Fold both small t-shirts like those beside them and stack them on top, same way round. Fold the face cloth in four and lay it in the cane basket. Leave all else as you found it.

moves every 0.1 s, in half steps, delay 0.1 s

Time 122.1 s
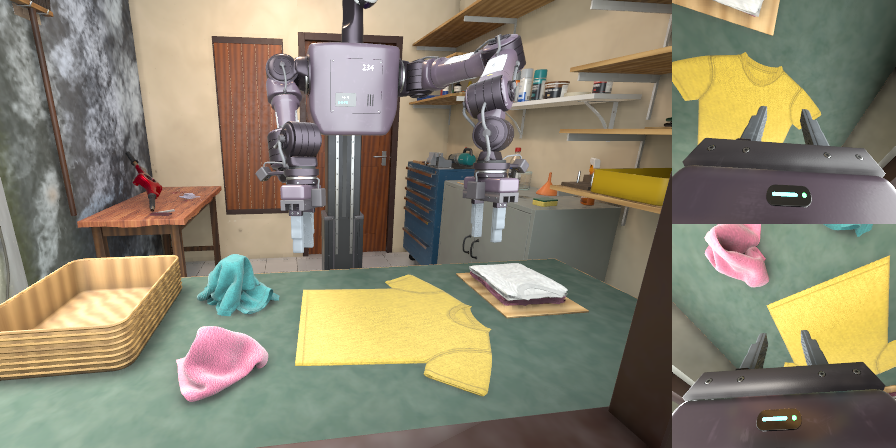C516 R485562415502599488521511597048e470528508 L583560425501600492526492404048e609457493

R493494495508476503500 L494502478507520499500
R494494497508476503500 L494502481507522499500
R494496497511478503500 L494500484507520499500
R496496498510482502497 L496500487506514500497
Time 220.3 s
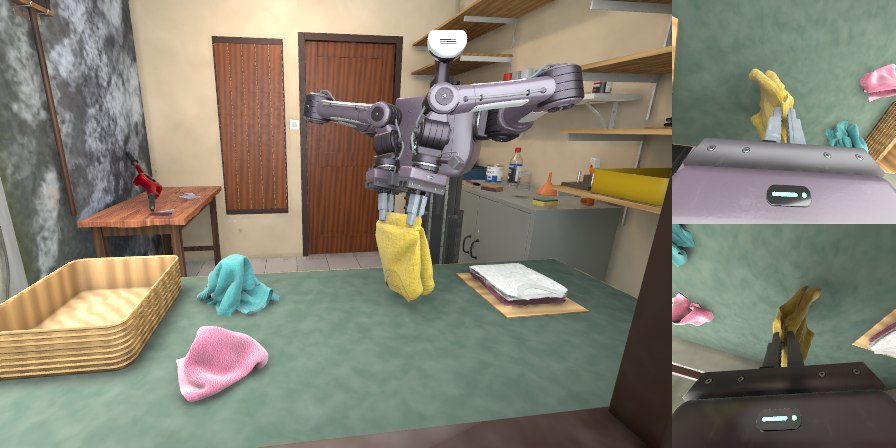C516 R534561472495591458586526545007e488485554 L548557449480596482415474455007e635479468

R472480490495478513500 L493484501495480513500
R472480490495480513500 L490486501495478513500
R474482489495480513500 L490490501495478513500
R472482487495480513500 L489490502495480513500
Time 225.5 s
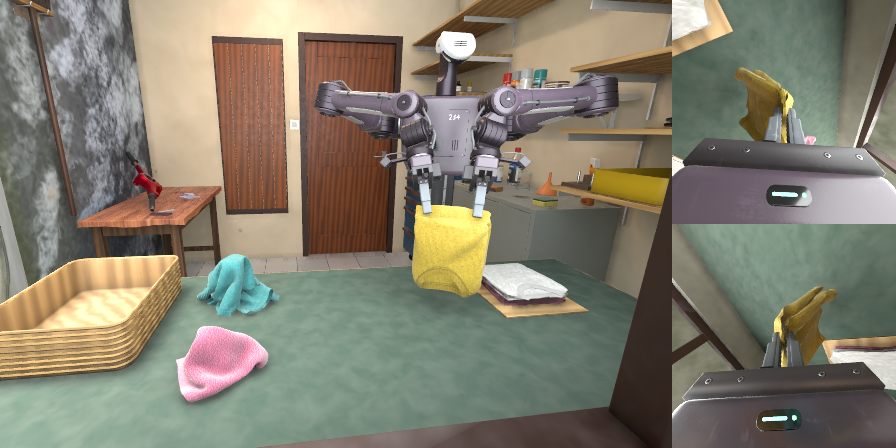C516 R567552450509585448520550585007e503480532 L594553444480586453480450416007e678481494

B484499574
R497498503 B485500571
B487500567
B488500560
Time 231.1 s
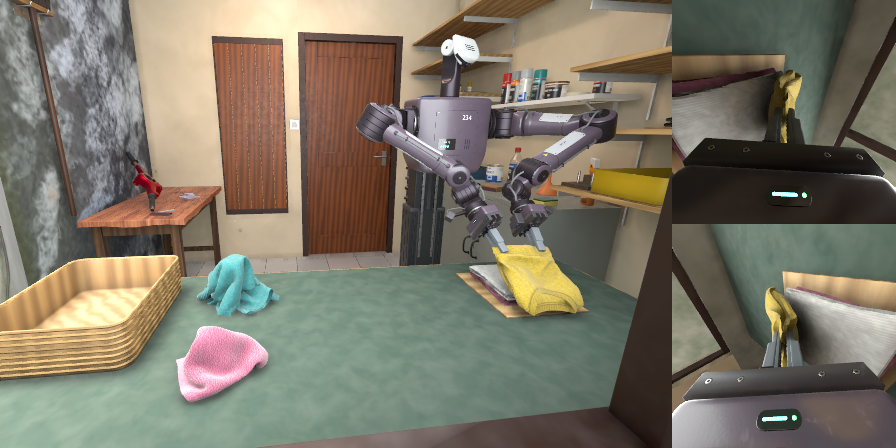C516 R619587475530564429492576564007e531499509 L646588479502565424509424436007e714499539

R495530537492500500500 L493530536492500500500
R495530537493498498500 L494530538
R494528538494498500500 L494528538494500500500
R494526538494500500500 L494526538493500498500
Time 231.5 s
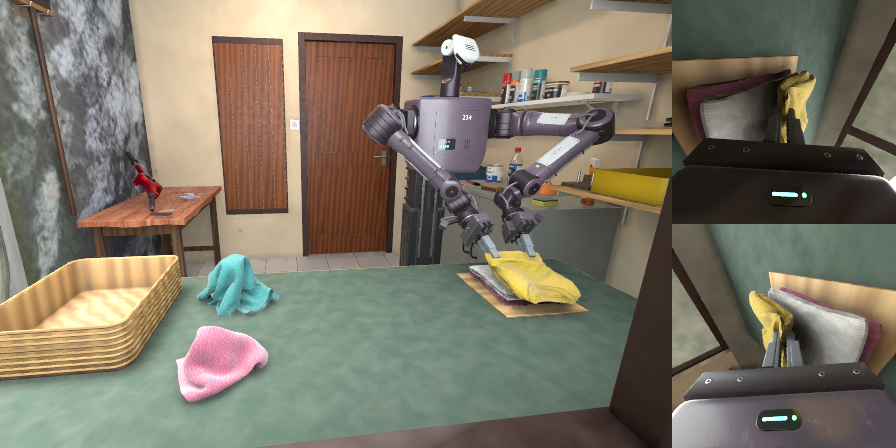C516 R618595484531559426492580560007e537500507 L645596488502560420508421440007e709499535

R494524541494500500500 L494524538493500498500
R494520538494500500500 L495520537494500500500
R494516532494500500500 L494516535
R496512525 L494514529e459498478
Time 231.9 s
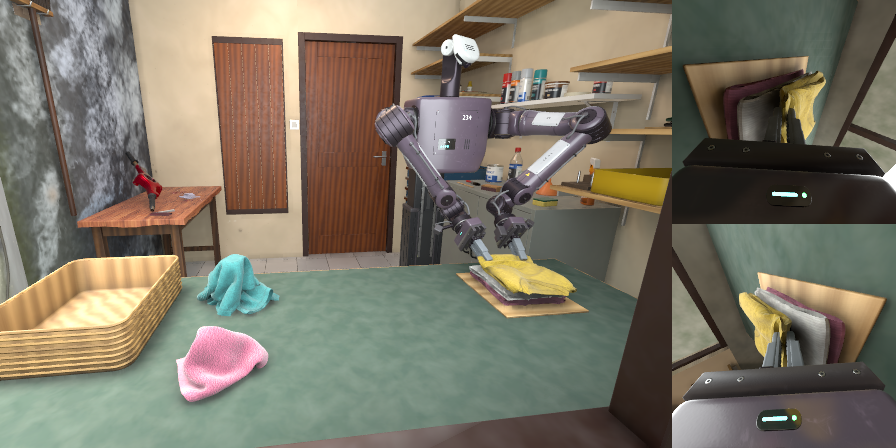C516 R617599490531557424492582557007e546500506 L644600494502558418508419442007e700499529

R498508518 L496510520497500500500e442490475
R497504511 L498500507e464492484
Le490498498
hold
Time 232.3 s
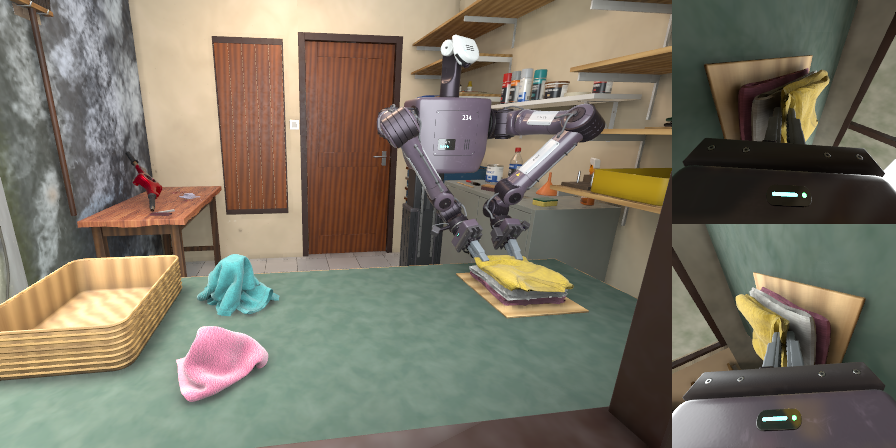C516 R616600493531556424492582557007e548501506 L644601497502557418508418444007e692497526

hold
hold
hold
hold
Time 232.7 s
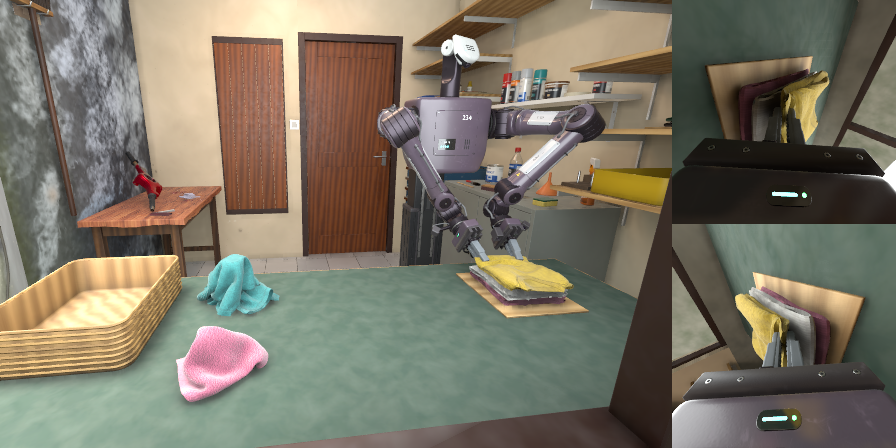C516 R617600493531556424492582557007e548501506 L644601497502557418508418443007e693497526

L499500501
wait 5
L500498500
hold
hold
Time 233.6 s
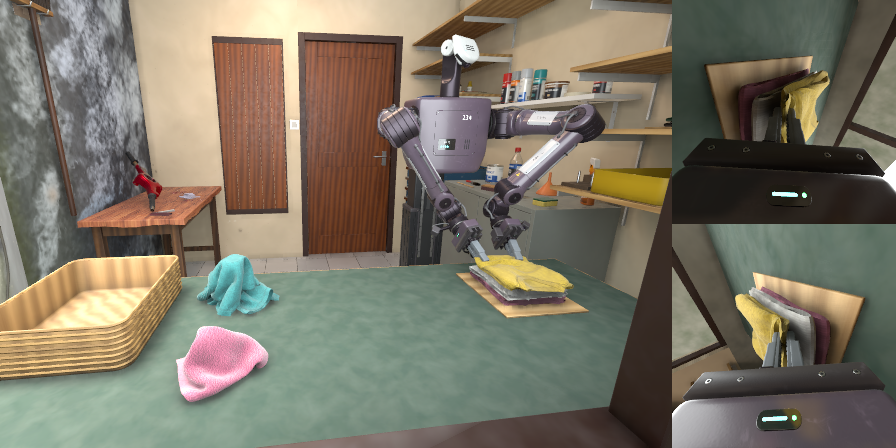C516 R616600493531556424492582557007e548501506 L644601496502557418508418443007e693497526

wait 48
Le483496494
Le467492487
Le462492488
Le462494491
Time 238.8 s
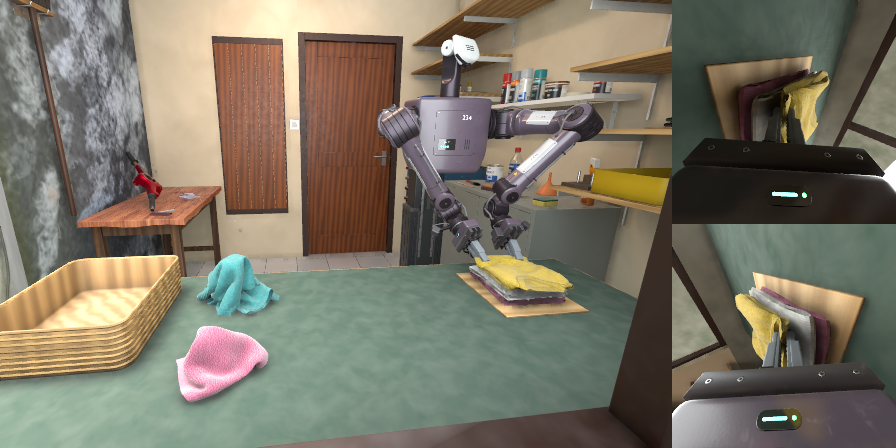C516 R617600493531556423492582557007e548501506 L644601496502557418508418443007e687496524

L500500503e461496490
R501498501499500499521 L500498503500498500521e462498491
R500496503 L500496503e478498496
R499494501 L499494501500500500500e493492501
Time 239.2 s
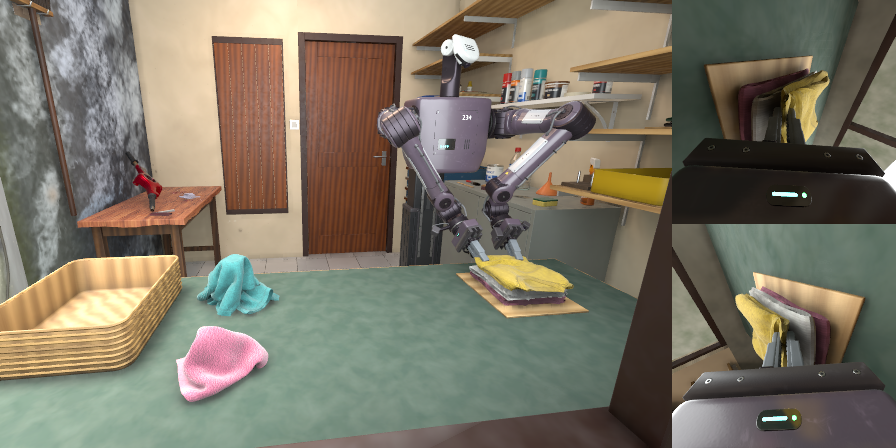C516 R617600493532556423493582557007e549501505 L644601496502557418508418443007e681496522

hold
hold
R501500504
L500502503
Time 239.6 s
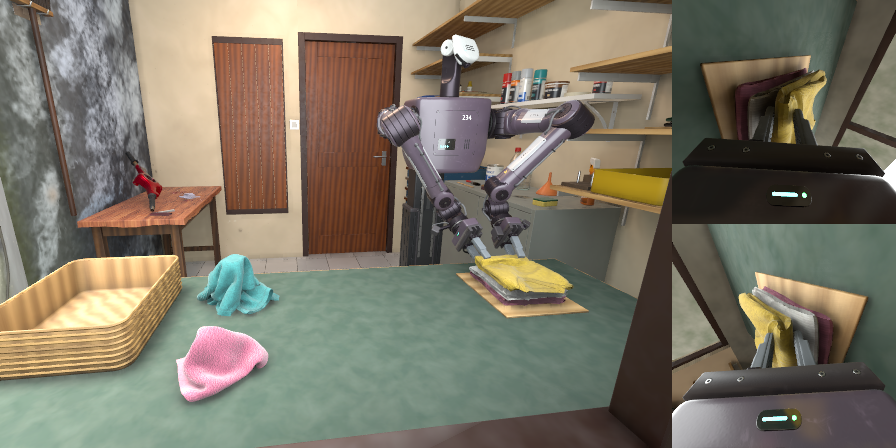C516 R616600493531556423493582557028e549501505 L644600496502557418508418443027e681495522

hold
hold
hold
R500498503 L498500504
R498498510 L498498513
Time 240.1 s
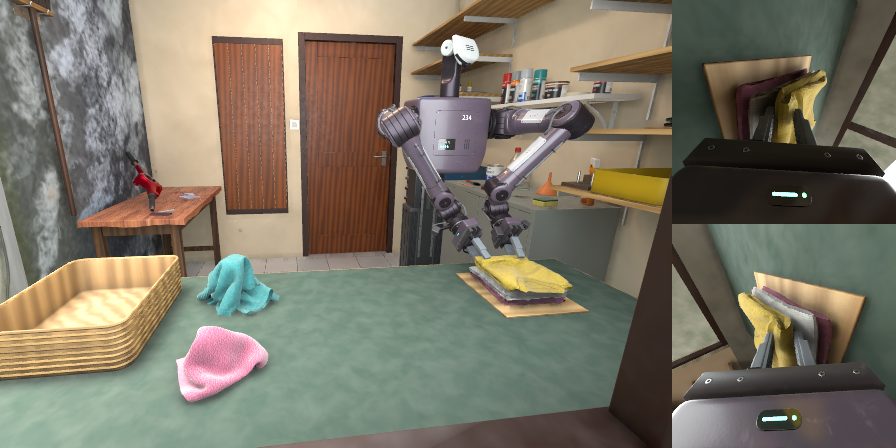C516 R617600493531556423493582557028e548501505 L644600496502557418508418443028e681495523

R496496520 L496496522
R496492534 L496492534
R494486541 L494486541
R494480546503500500500 L492480548503500500500
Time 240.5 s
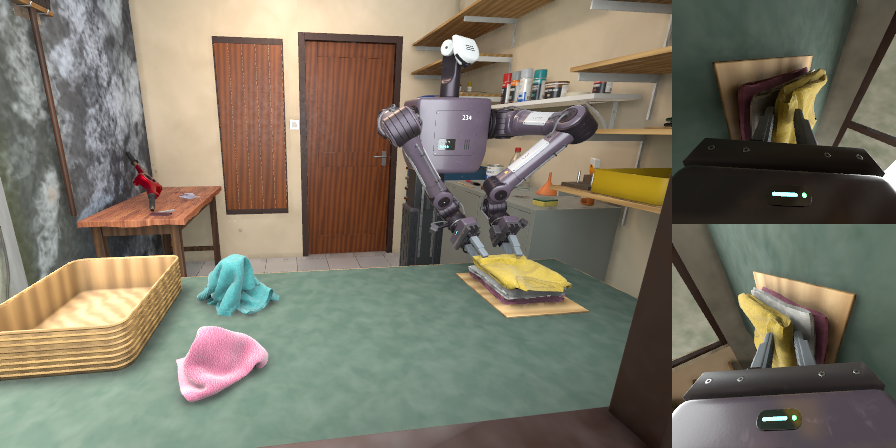C516 R616599498532556423493582557028e549501505 L643599501502557418508418443028e690503525

R494472546506500500500 L492472548506500500500
R495464537511502501500 L494462535510500502500
R497460524515502502500 L496458522514498503500
R497466511515502502500 L498464510514498503500
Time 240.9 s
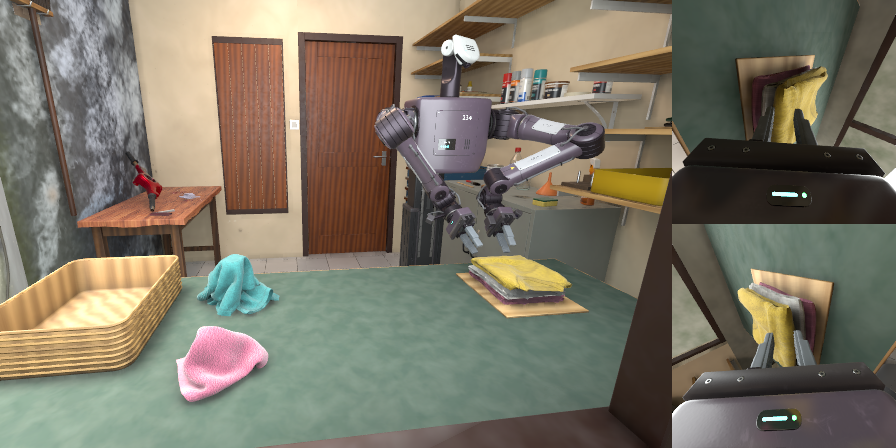C516 R615592506530561427493578562028e532508509 L642592510502562422509422438028e709514537

R497474503513504502500 L501472504513500502500e538520536
R499476499511504501500 L499476501511500503500e521526529
R497478497511502501500 L503480500511498503500e516532529
R500478500510502499500 L506482500510498502500e509528522
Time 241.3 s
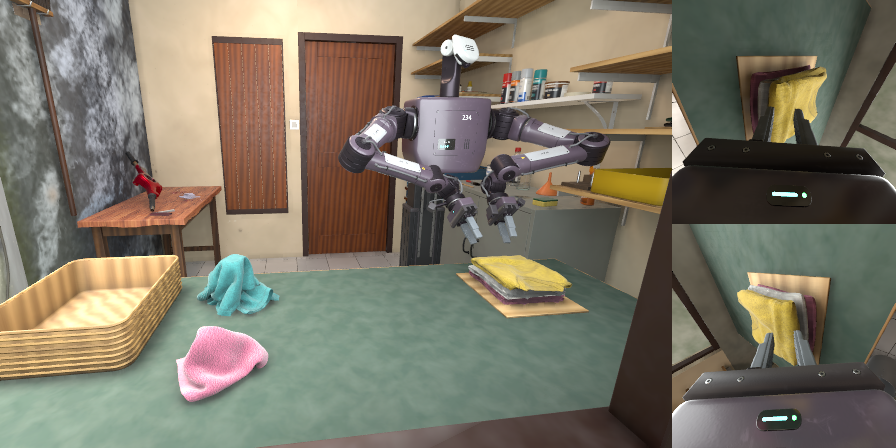C516 R614586507527570434492570571028e513530526 L643586510501571430512430430028e716520545

R494482497508504500500 L504482502510500502500e502518514
R497482497507504502500 L501484501510500502500e500490494
R496484498507504502500 L501484501508500500500e493458474
R495478494508504503500 L504480499510498502500e498440474
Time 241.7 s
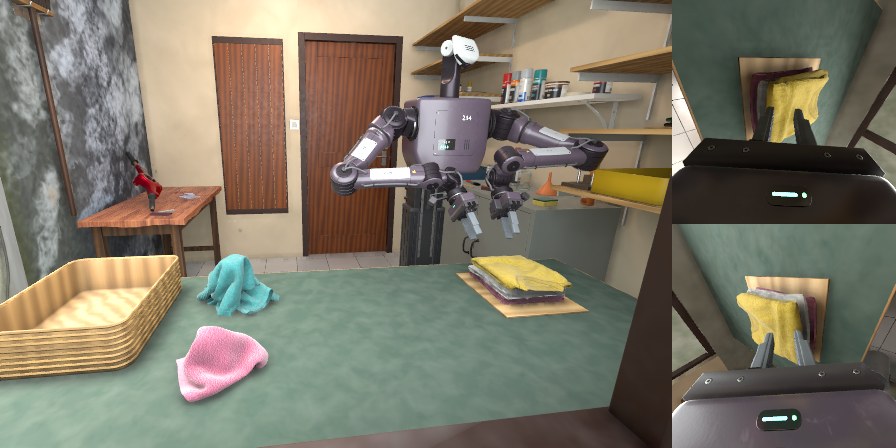C516 R613582506525575439493565576028e511549547 L644583510500576435512435425028e716519544

R488476492513504505500 L507478499514498501500e508442485
R486476494515504505500 L510474499515500502500e511450501
R485472489515504505500e606566604 L510470496518500502500e518450505
R484466479518504508500e627546571 L512464486521500502500e519444509
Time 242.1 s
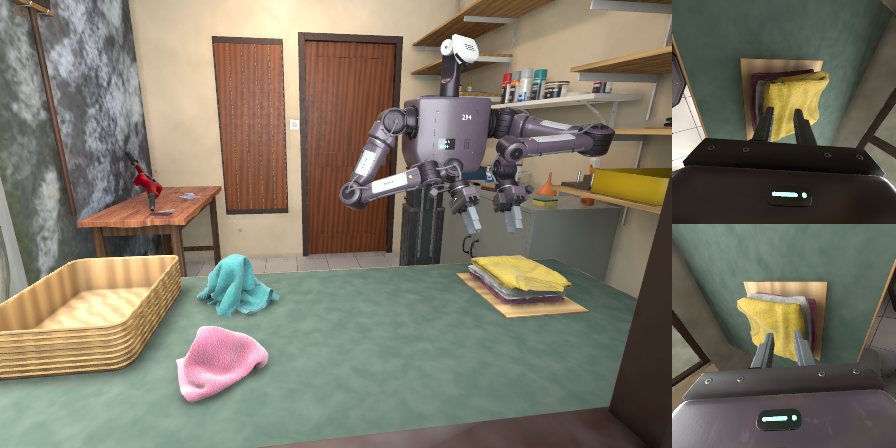C516 R610577504520583447492555583028e529569575 L646577509499583445514445418028e718507543

R486460470519502509500e643530538 L512462475522500504500e518440514
R487464465521500508500e634516502 L514466468521502502500e514446512
R489466464517500506500e606502474 L513468467518502502500e508452509
R490470466513500505500e578496461 L508472471515500502500e503456506
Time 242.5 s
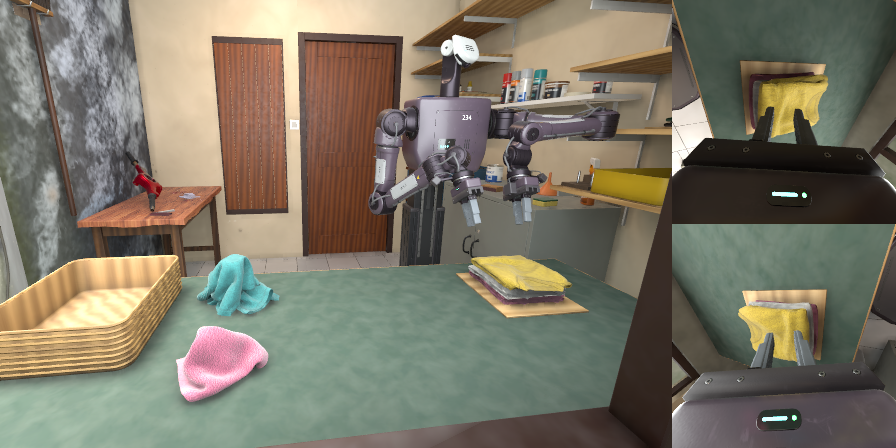C516 R607571498516590459490542590028e557572579 L649571503497590457514457411028e721494546

R493476471511500503500e556492460 L508478476513500502500e500464503
R494482481507500502500 L504484483508500500500e497474500
R495488488504500502500 L502490490506500500500e496482498
R496494496 L500494497
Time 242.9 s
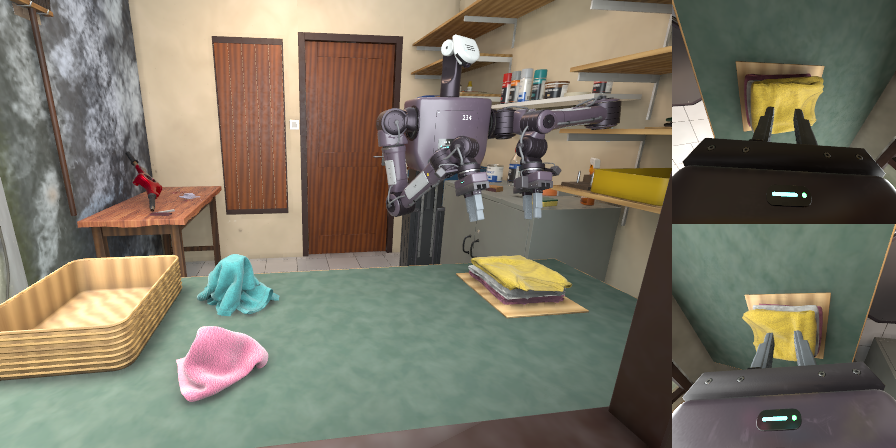C516 R606567492514593466489535593028e566571573 L650567498496593465514466407028e720488546

hold
hold
hold
hold
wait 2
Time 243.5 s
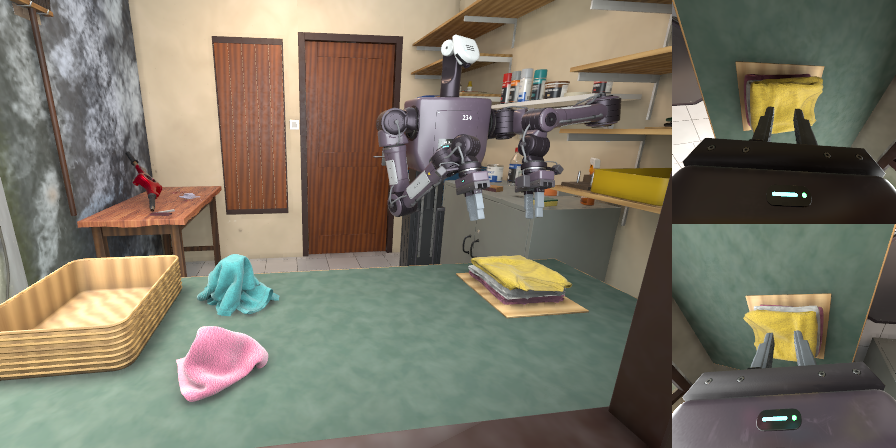C516 R606566492513593467489535593028e566571572 L651566498496594465515466407028e721488546

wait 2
Re488502492
hold
R496498501
hold
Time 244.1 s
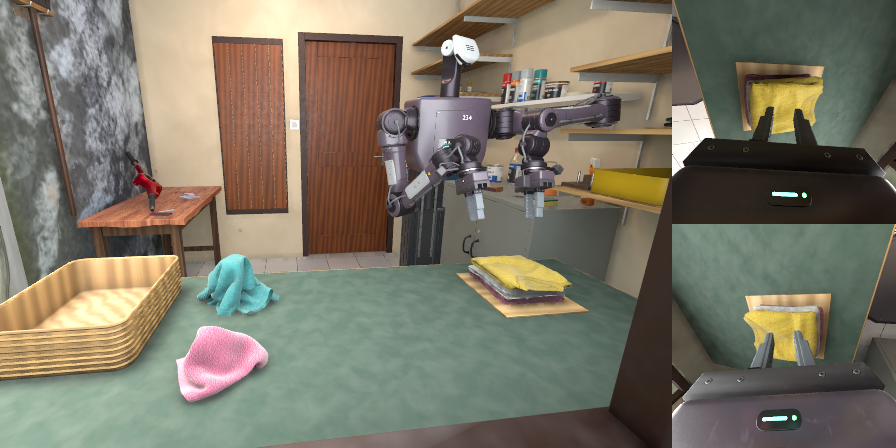C516 R606566492513593467489535593028e565571572 L651566498496594465514466407028e721488546

hold
hold
B500497500
B501491500
B502484500
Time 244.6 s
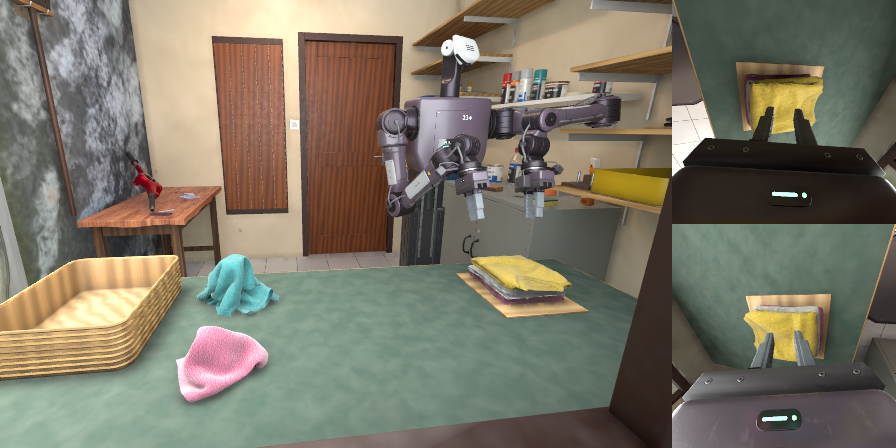C516 R605566492513593467489535593028e563571571 L650566498496594465515466407028e719488546

B502477500
B502470499
B503463499
B504458500
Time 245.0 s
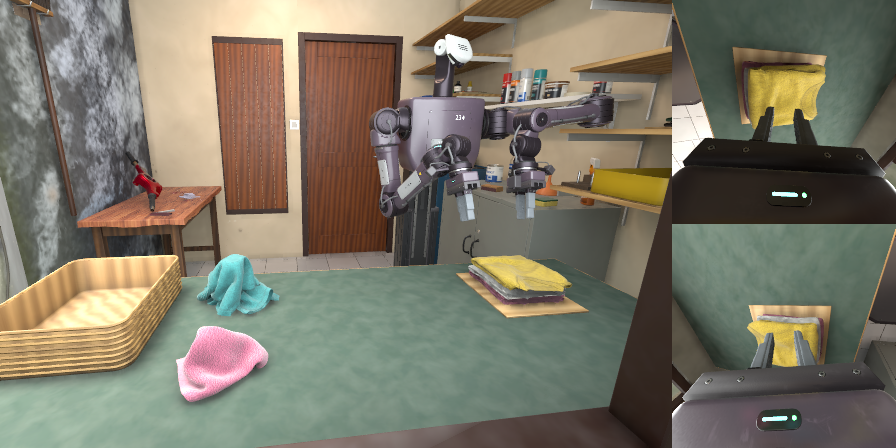C516 R594566489513593467489535593028e551571569 L639566495496594465514466407028e706488542

B505452500
B505447500
B505443500
B505440500
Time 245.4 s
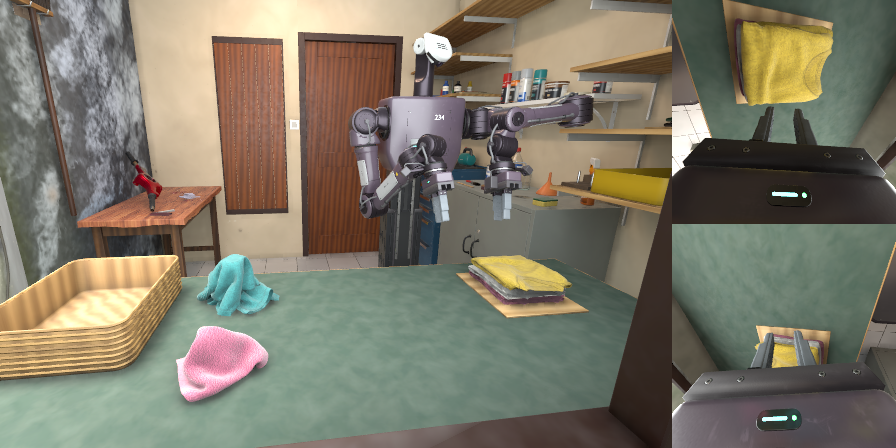C516 R573566484513593467489535593028e528571563 L618566490496594465514466407028e684488537

B506436499
B506433499
B506432500
B506431500
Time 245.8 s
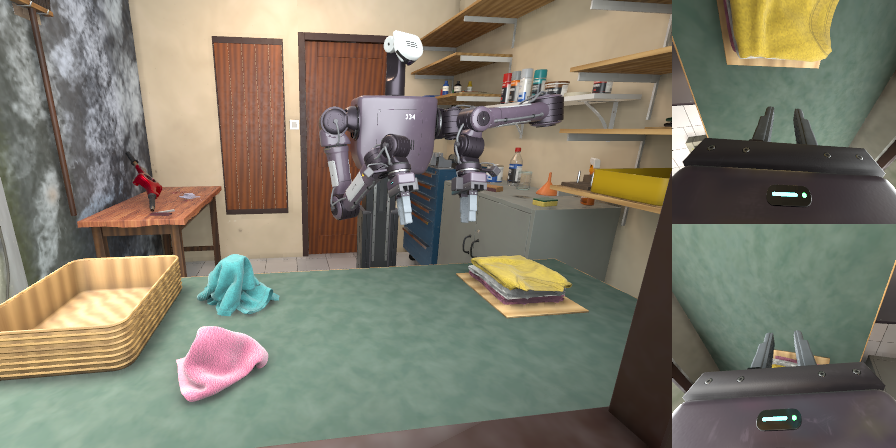C516 R544566478513593467489535593028e500571557 L589566483496594465514466407028e655488531

B506431499
B506432499
B506433500
B506434500
